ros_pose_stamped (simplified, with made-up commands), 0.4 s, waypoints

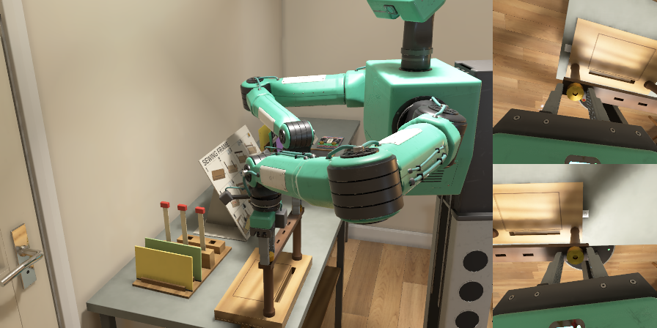R 352 11 198, -1 0 -100, -15 -99 0, 42. L 434 268 198, -1 0 -100, -25 -97 0, 42. Base. Camera 424 1290 802, 5 -94 -35, -100 -4 -3
right_pose: {position: {x: 0.3518, y: 0.0115, z: 0.1976}, orientation: {x: 0.997, y: -0.075, z: -0.004, w: 0.001}}
right_gripper: {position: 0.0421}
left_pose: {position: {x: 0.4341, y: 0.2684, z: 0.1979}, orientation: {x: -0.992, y: 0.125, z: 0.004, w: 0.001}}
left_gripper: {position: 0.0421}
base: {forward: 0.0000, left: 0.0000, turn_left: 0.000}

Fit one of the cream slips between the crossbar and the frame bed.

right_pose: {position: {x: 0.3544, y: 0.0058, z: 0.2269}, orientation: {x: 0.999, y: -0.038, z: -0.001, w: -0.001}}
left_pose: {position: {x: 0.4387, y: 0.2617, z: 0.2288}, orientation: {x: -0.996, y: 0.088, z: 0.004, w: -0.001}}
base: {forward: 0.0001, left: -0.0001, turn_left: 0.000}
